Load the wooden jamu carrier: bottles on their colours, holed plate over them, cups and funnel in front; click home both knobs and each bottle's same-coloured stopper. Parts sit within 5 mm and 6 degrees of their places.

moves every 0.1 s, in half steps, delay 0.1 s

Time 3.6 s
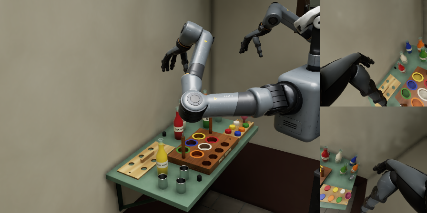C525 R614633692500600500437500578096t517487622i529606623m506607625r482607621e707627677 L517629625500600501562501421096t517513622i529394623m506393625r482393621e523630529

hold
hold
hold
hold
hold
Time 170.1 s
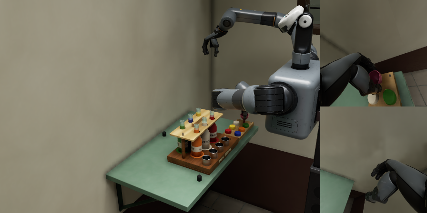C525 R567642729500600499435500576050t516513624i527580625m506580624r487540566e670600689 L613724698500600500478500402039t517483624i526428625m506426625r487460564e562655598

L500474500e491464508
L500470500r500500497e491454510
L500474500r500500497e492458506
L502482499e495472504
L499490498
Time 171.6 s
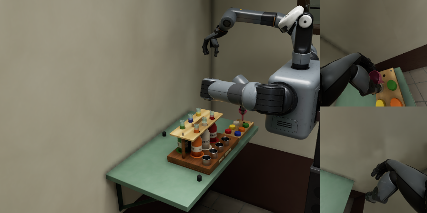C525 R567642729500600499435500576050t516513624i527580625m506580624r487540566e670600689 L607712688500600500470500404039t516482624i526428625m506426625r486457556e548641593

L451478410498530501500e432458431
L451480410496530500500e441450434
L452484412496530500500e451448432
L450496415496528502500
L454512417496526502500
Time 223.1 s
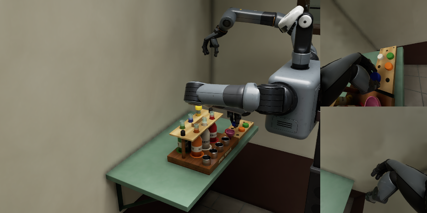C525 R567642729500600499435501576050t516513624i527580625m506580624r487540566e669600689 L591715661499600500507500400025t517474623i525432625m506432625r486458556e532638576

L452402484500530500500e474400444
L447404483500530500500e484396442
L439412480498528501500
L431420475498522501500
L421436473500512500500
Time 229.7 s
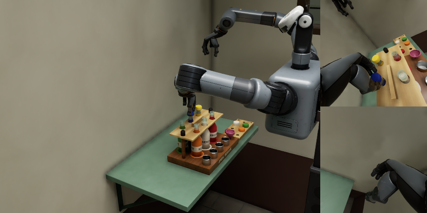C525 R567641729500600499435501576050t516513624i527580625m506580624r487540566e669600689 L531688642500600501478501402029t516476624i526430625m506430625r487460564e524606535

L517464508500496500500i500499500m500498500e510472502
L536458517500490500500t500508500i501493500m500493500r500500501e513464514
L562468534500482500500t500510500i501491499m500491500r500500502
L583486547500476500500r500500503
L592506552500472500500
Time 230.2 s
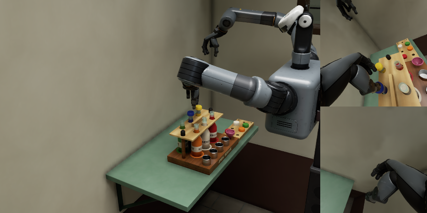C525 R567641729500600499435501576050t516513624i527580625m506580624r487540566e669599689 L539679646500600501485501401039t516481624i526425625m506425625r487460564e526599538

L594524551500470500500
L594536551502468499500
L590542548502466499500
L585550546502466499500e516550593
L582560543502466499500e526552596
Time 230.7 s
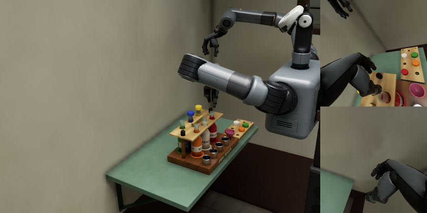C525 R567641729500600499435501576050t516513624i527580625m506580624r487540566e669599689 L563686659499600500513500401047t516485624i526422624m506422625r487460567e527605559

L572570537502468499500e532558591
L561578531502470499500
L545586524502472499500
L534590518500474500500e535568557
L522590510500478500500e531564543
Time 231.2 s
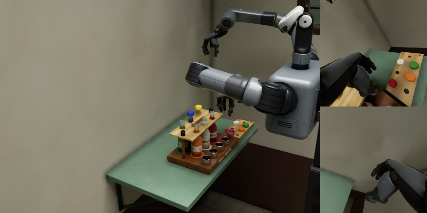C525 R567641729500600499435501576050t516513624i527580625m506580624r487540566e669600689 L581705669500600500541501409047t516485624i526422624m506422625r487460567e536622581

Re501504502 L513582505500482500500e525560528
L506562499502488499500e514546513
Re504496498 L502542499
L499524498500498500500
L499508498
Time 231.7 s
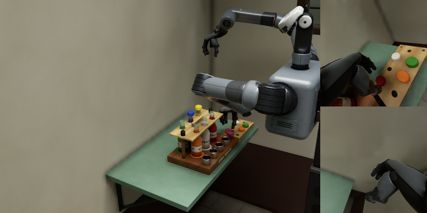C525 R567642729500600499435501576050t516513624i527580625m506580624r487540566e669600689 L585724670500600501553501415047t516485624i526422624m506422625r487460567e542635589

hold
L500500500
hold
R500500500
L500500500
hold
L500502500t500499500i500501500m500501500
L500506500
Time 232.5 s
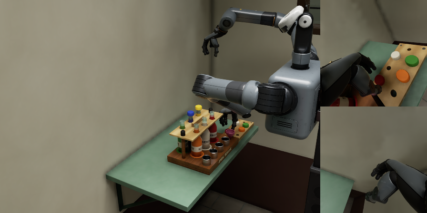C525 R567641729500600499435501576050t516513624i527580625m506580624r487540566e669600689 L585726670500600500553500415047t516485624i526422624m506422625r487460567e542636589

L500514500
L500524500
L500530500
L500526500
L500518500
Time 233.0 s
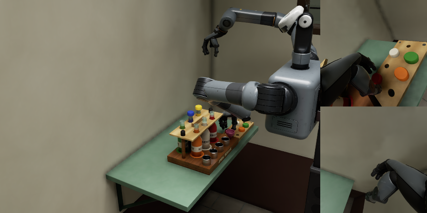C525 R567642729500600499435501576050t516513624i527580625m506580624r487540566e669600689 L585731670500600500553500415045t516484624i526422624m506423625r487460567e543639589

hold
L501502497
hold
hold
Lt500497500i500502500m500503500
Lt500492500i499508500m500508500
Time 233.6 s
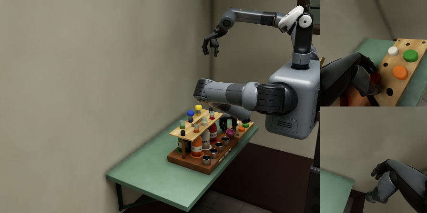C525 R567641729500600499435501576050t516513624i527580625m506580624r487540566e669600689 L585733670500600500553500415045t516484624i526422624m506423625r487460567e544641589

Lt500488500i499511500m500512500
Lt500489500i499511500m500512500
Lm500501500
L500500500t502482495i499507498m500508496r500500499
Lt505462484i499517494m500518491r500500497
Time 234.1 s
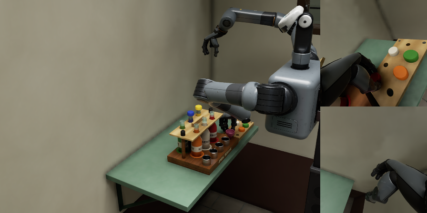C525 R567642729500600499435501576050t516513624i527580625m506580624r487540566e669600689 L584732670500600500553500415029t516477624i525431625m506431626r487460567e544641589

Lt506458480i498520492m500521490
Lt504465485i499518494m500518492r500500497
L500494500r500500497
L500486500t504467486
L500476500t505465485m500519492r500500497
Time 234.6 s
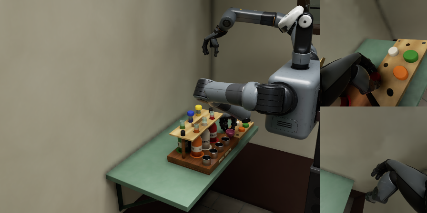C525 R567642729500600499435501576050t516513624i527580625m506580624r487540566e669600689 L585732670500600500553500415026t516474623i526431624m506431625r487459562e543641589

L500470500e496476500
L500474500t505464484i498520493m500520491r500500497
L500484500t505463483
Lt505462483m500521491r500499498
Lt506461482i498521493
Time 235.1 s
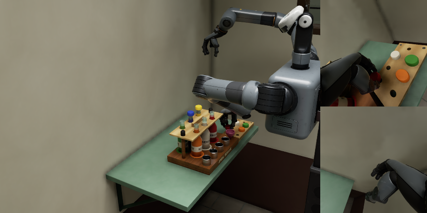C525 R567642729500600499435501576050t516513624i527580625m506580624r487540566e669600689 L584726671500600500553500415026t516474623i526431624m506431624r487459558e542637589

L500498500t506460481m500522490r500499499
Lt506459480i498522492r500499499
Lm500523489r500499499
Lt506458479i498523492r500499499
L499494498t507457477i498524491m500524488
L499482498500504500500t507456477
L499460498500510500500t507455476i498525490m500525488
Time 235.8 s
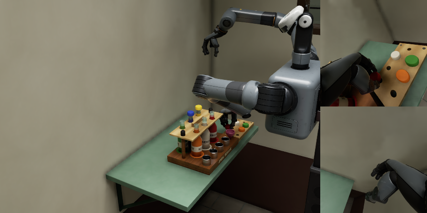C525 R567642729500600499435501576050t516513624i527580625m506580624r487540566e669600689 L584726670500600500553500415025t516473623i526431624m506431624r486457556e542636589

L498436496501516502500t507455475e481450486
L492416492501524502500t508454475i498526490m500525487e476432473
L488400488500530500500e469422459
L478394479500536500500e464420441
L470396471502538499500e464418426
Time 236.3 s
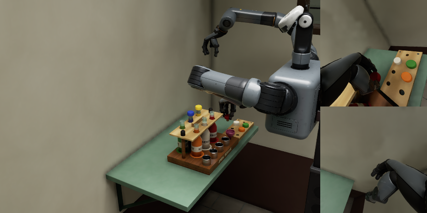C525 R567642729500600499435501576050t516513624i527580625m506580624r487540566e669600689 L583708669499600501538501407025t516473623i525431624m506431624r486457556e537622583

L459406461500538500500
L450416454500536500500
L442432446500534500500
L436448442500530500500e487448403
L440468445500524500500e494458415
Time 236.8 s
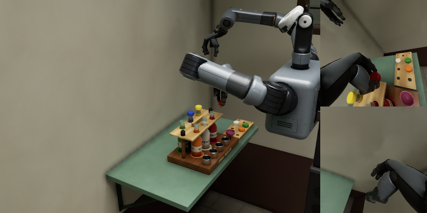C525 R567642729500600499435501576050t516513624i527580625m506580624r487540566e669600689 L572684658499600503505503400025t516473623i525431624m506431624r486457556e528604560

L446488451500516500500e497476432
L458506463498510501500
L473518477
L486518487
L493512494
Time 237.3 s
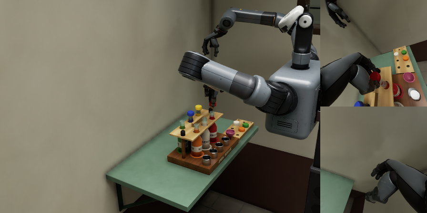C525 R567641729500600499435501576050t516513624i527580625m506580624r487540566e669600689 L559681647499600503491503400025t516473623i526431624m506431624r486457556e527598544

hold
hold
L503500501
hold
hold
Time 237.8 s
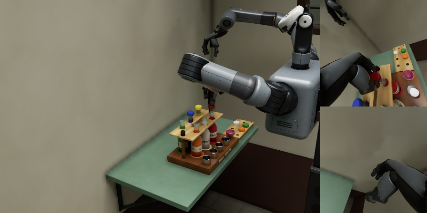C525 R567641729500600499435501576050t516513624i527580625m506580624r487540566e669600689 L558683647499600502491502400025t516473623i525431624m506431624r486457556e526599543

hold
L499504498501500497500
L500508500
L500512500501500497500
L502512499499500498500
L502512499499500498500
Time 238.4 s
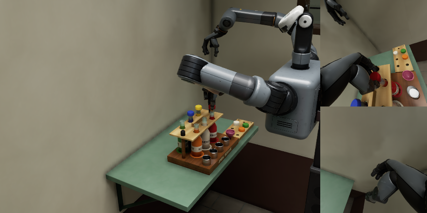C525 R567641729500600499435501576050t516513624i527580625m506580624r487540566e669600689 L558684647501600503491503400025t516473623i526431624m506431624r486457556e526601543

L500510500
hold
hold
hold
L500508500
L500516500
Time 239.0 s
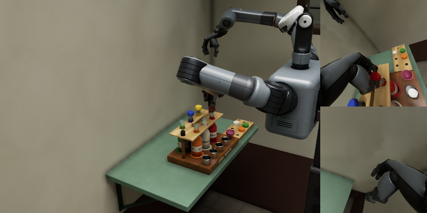C525 R567641729500600499435501576050t516513624i527580625m506580624r487540566e669600689 L559686647502600503491503400025t516473623i526431624m506431624r486457556e525603544

L500518500
L500516500
L501516497
L501524497
L500528500
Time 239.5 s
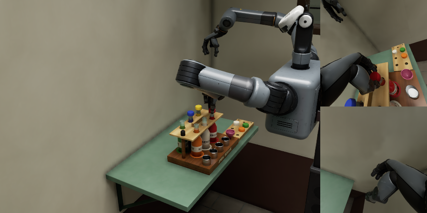C525 R567641729500600499435501576050t516513624i527580625m506580624r487540566e669600689 L559689647501600503491503400025t516473623i525431624m506431624r486457556e524606544

L499532498
L499534498
L499534498
L498534496t508453474i498524491m500523489
L498532496
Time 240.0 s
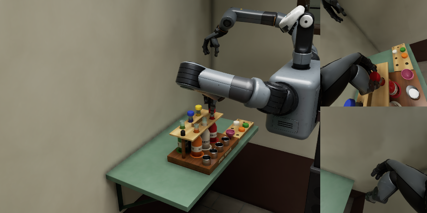C525 R568641729500600499435500576050t516513624i527580625m506580624r487540566e669600689 L559690647501600505491505401025t515474623i525433624m506432623r486457556e524607544

L498526496
L498518496
L499510498
L499504498
hold
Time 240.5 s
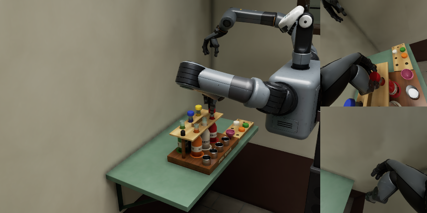C525 R567642729500600499435501576050t516513624i527580625m506580624r487540566e669600689 L559690647501600504491504400025t514474622i525432624m506432623r486457556e524607544

Le502494506
hold
hold
L501502497t509455477i498522492m500522491
Lt507461482i498519494m500519493r500499499
L501500497t506467487i499515496m500516495
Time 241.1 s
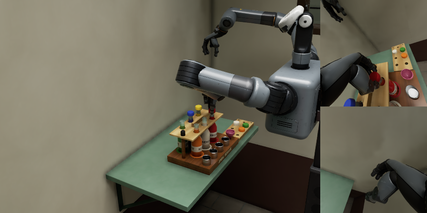C525 R567641729500600499435501576050t516513624i527580625m506580624r487540566e669600689 L559690647501600503491503400025t514474622i525432624m506432623r486457556e524606544

L501498497t505474491i499512497m500513496r500499498
L499496498t504481495i499508498m500509498r500499498
L500494500t503489498i500505499m500506499
L500492500t502494499i500502500m500503500
L502490499t501496499i500501500m500502500r500500501
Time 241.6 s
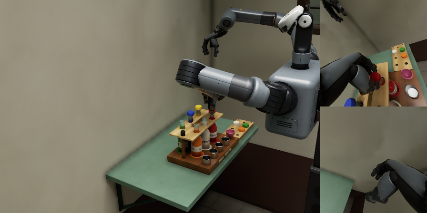C525 R567642729500600499435501576050t516513624i527580625m506580624r487540566e669600689 L558689647502600503491503400028t516476623i526431624m506432624r486456554e524605544

Lt500497499i500500499m500501499r500501502
Li500501499m500501499r500501503
Lt500498500r500501503
Lt499499500i500501500r500501503
Lm500501500r500501503
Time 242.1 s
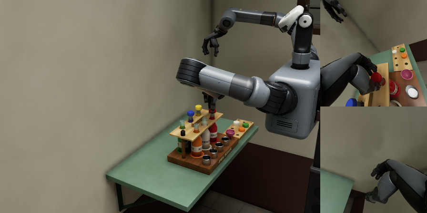C525 R567641729500600499435501576050t516513624i527580625m506580624r487540566e669600689 L559688647501600503491503400030t516476623i526430624m506431624r487458558e525604544

Lr500501503
L500498500
L500488500t500499500r500500499
L503478501t500501500i500499500m500499500
L516468506t500502500i500498500m500498500
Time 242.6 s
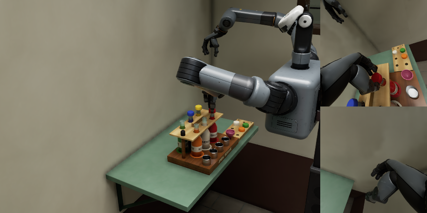C525 R567642729500600499435501576050t516513624i527580625m506580624r487540566e669600689 L559686647502600503491503400029t515476623i526430624m506431624r487459560e525603544

L531466517500498500500t501508500i501492500m500491500r500501503
L553482532500496500500t501508500r500501505e513488545
L568506543498492501500t501506500r500501506e510510570
L576530550498486501500t501503500m500497500r500500504e509534587
L577548552500484500500r500500503
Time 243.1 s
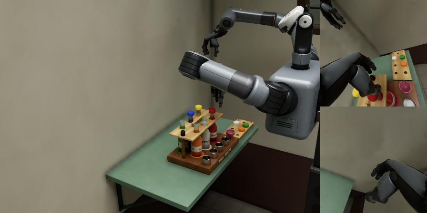C525 R567641729500600499435501576050t516513624i527580625m506580624r487540566e669600689 L571683654501600502496502400045t516484623i526422624m506422624r487460564e528600552

L576560550500484500500
L572568545500484500500
L567576539501482502500e535568587
L563582536499484503500e540568579
L557586532498486501500e545572570
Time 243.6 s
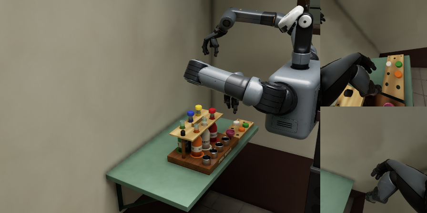C525 R567641729500600499435501576050t516513624i527580625m506580624r487540566e669600689 L590701666500600501511501401046t517485623i526422624m506421624r487460567e534616577

L554588529500490500500e544574557
Re500500500 L545580524e540566544
L536570517e536558533
L524554509e527542521
L513540505
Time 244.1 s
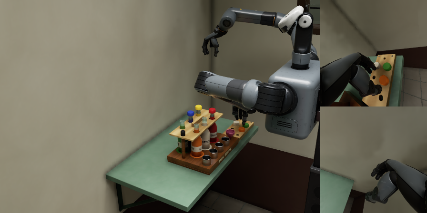C525 R567641729500600499435501576050t516513624i527580625m506580624r487540566e669600689 L603721673500600500517500401046t517485623i526422624m506421624r487460567e545633592

L505520502
L500508500
hold
L499502498500498500500
hold
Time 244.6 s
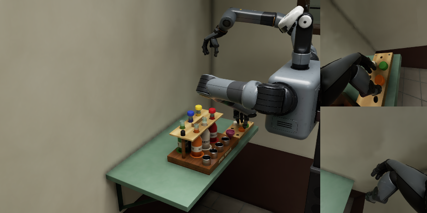C525 R567641729500600499435501576050t516513624i527580625m506580624r487540566e669600689 L604725674500600500517500401046t517485623i526422624m506421624r487460567e547637593

L500500500500500500500
hold
hold
L500506500t500499500
L500514500m500501500
L502524499500502500500
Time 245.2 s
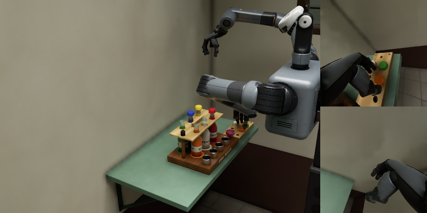C525 R567641729500600499435501576050t516513624i527580625m506580624r487540566e669600689 L604727674500600500517500401046t517484623i526422624m506421624r487460567e547638593

L500530500
L500526500
L500516500
L500508500
hold
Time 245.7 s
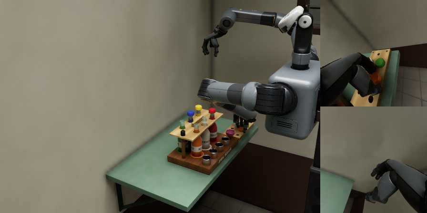C525 R567642729500600499435501576050t516513624i527580625m506580624r487540566e669600689 L604732674500600500516500401045t517484623i526422624m506422624r487460567e548643593

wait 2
Lt500495500i500505500m500505500
Lt500489500i499510500m500511500
Lt500489500i499511500m500512500
Lt500490500i499511500m500512500
Lt501493499i500502500m500503499
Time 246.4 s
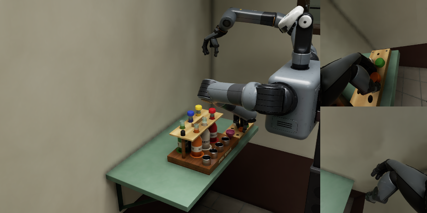C525 R567642729500600499435501576050t516513624i527580625m506580624r487540566e669600689 L604733674500600500516500401030t517477623i526430624m506430625r487460567e548643593

Lt503472490i499510496m500512494r500500498
Lt506454477i498519492m500520489r500500497
Lt507451473i498524490m500525487
L502496499t507452474i498527490m500528487r500500497
L502490499i498528490m500529486r500500497
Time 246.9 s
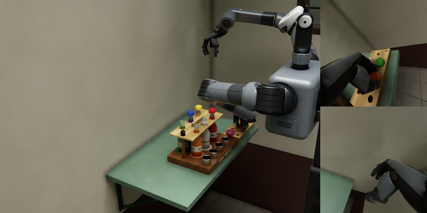C525 R567642729500600499435501576050t516513624i527580625m506580624r487540566e669600689 L604733674500600500516500401025t516472623i526431624m506430624r487460564e548643593

L500480500
L500472500t508452473i498527490r500500497e496476502
L500472500e496472502
L500480500e498486501
L500488500t510452473i498526490r500499498e497494499
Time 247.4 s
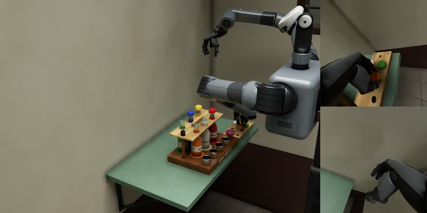C525 R567641729500600499435501576050t516513624i527580625m506580624r487540566e669600689 L604727674500600500516500401025t514473623i525432624m506431625r487460560e548639593

hold
Lt511453474i498525490m500528486r500499498
hold
hold
L497490497m500527487r500499499
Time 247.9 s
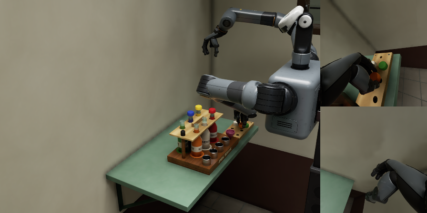C525 R567642729500600499435501576050t516513624i527580625m506580624r487540566e669600689 L604726674500600500516500401025t515473623i525432624m506431624r487458557e547638593

L492478492
L486460482500502500500
Re498500501 L478446475500506500500e467452475
L468430466500514500500e457436460
L460420458500520500500e453424446
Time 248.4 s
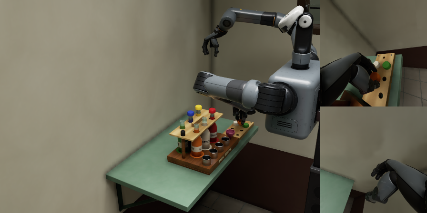C525 R567642729500600499435501576050t516513624i527580625m506580624r487540566e669600689 L601718671500600501514501401025t516473623i525432624m506431624r486458557e543632590

L451420451500524500500e451424432
L447426447500526500500e455422421
L444432446500530500500
L439436443498530501500
L434442441497530499500
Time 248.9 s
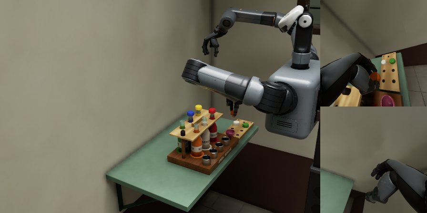C525 R567642729500600499435501576050t516513624i527580625m506580624r487540566e669600689 L588698658499600502492502400025t516473623i525432624m506431624r486458556e531612571

L433448440497532499500e505408411
L429454437498530501500e526398419
L433458440500528500500e553384440
L451470456499520498500e568394475
L470482476500510500500e573412508
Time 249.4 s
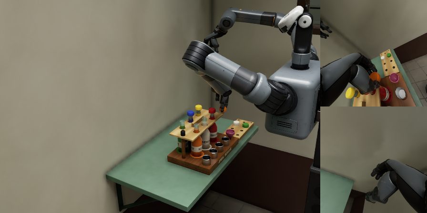C525 R567641729500600499435501576050t516513624i527580625m506580624r487540566e669600689 L570685642500600501465501406025t516473623i525432624m506431624r486458556e533588548

L480494484498506501500e584420534
L477492486498506501500e585430536
L475490482498506501500e561454520
L480488483500506500500e511488491
L479490481500506500500e466518462
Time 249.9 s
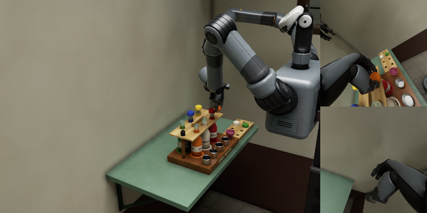C525 R568642730500600499435501576050t516513624i527580625m506580624r487540566e669600689 L563681636500600501458501409025t516473623i525432624m506431624r486458556e552569552

L474492481500506500500e447536447
L470494476e449538446
L472494475e464528452
L475494478500502500500e477520462
L476494480e485516465
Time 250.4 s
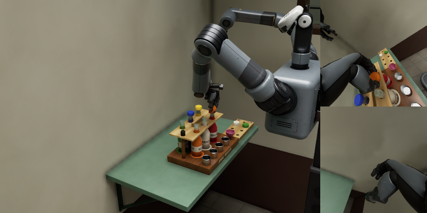C525 R567641729500600499435501576050t516513624i527580625m506580624r487540566e669600689 L556679631500600502455502411025t516473623i525432624m506431624r486458556e542576540

L475492478500504500500e488516466
L457492466t510453474e483522451
L437496449e479534431
L430506443e479542431
L439518450e481544445
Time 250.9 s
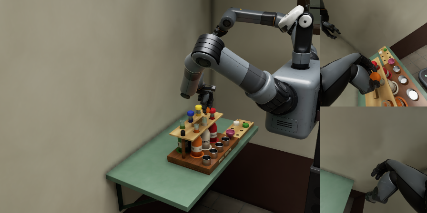C525 R567642730500600499435501576050t516513624i527580625m506580624r487540566e669600689 L546677622500600502453502412025t517473623i525432624m506431624r486458556e537582527

L458524468e483540466
L476524484e485532480
L491516495498500501500e490522491
L497508499e494514496
Le497510497
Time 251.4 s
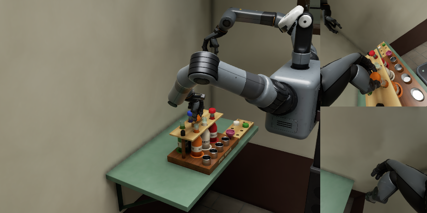C525 R567642729500600499435501576050t516513624i527580625m506580624r487540566e669600689 L536682614500600502453501412025t518473623i525432624m506432624r486458556e533592518

hold
L500500500
hold
hold
hold
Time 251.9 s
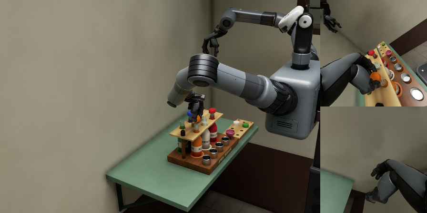C525 R567641729500600499435501576050t516513624i527580625m506580624r487540566e669600689 L536683614500600501453501412025t518473623i525432624m506432624r486458556e532593517

L500504500e497508497
L499508498e493514499
L499512498499500498500t507453474e493514499
L498512501e493512499
L500512500e494512501
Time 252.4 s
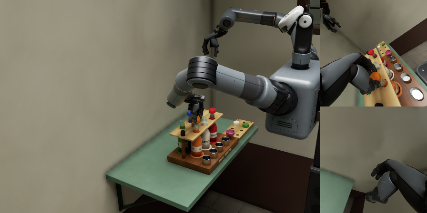C525 R567641729500600499435501576050t516513624i527580625m506580624r487540566e669600689 L536684614500600501453501412025t518473623i525432624m506432624r486458556e531595517

L500508500e495510498
Le497508499
hold
hold
hold
